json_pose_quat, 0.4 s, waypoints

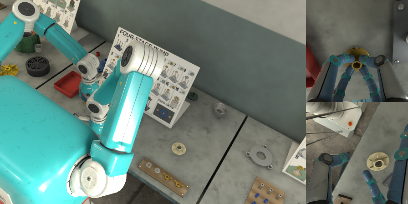R 263 -66 60, -1 0 -100, 95 -30 -1, 38, tips 0 -26 123, 95 0 110, 0 25 123, -92 0 112. L 408 116 26, 0 0 -100, 57 -82 0, 16, tips 0 14 123, 15 0 123, 0 -15 124, -15 0 123. Base. Camera -220 -506 1004, 61 30 -74, 56 -82 13
{"right": {"position": [0.263, -0.066, 0.060], "rotation": [0.004, -0.807, -0.591, 0.002], "gripper": 0.038, "thumb": [0.000, -0.026, 0.123], "index": [0.095, 0.000, 0.110], "middle": [0.000, 0.025, 0.123], "ring": [-0.092, 0.000, 0.112]}, "left": {"position": [0.408, 0.116, 0.026], "rotation": [0.000, 0.955, 0.296, 0.001], "gripper": 0.016, "thumb": [0.000, 0.014, 0.123], "index": [0.015, 0.000, 0.123], "middle": [0.000, -0.015, 0.124], "ring": [-0.015, 0.000, 0.123]}, "base": [0.000, 0.000, 0.000]}

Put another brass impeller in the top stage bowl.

{"right": {"rotation": [0.004, -0.802, -0.597, 0.001], "thumb": [0.000, -0.027, 0.123], "index": [0.097, 0.000, 0.108], "middle": [0.000, 0.026, 0.123], "ring": [-0.096, 0.000, 0.108]}, "left": {"position": [0.408, 0.116, 0.041], "rotation": [-0.002, 0.954, 0.300, 0.000], "gripper": 0.000, "thumb": [0.000, 0.010, 0.121], "index": [0.010, 0.000, 0.120], "middle": [0.000, -0.009, 0.121], "ring": [-0.011, 0.000, 0.121]}}
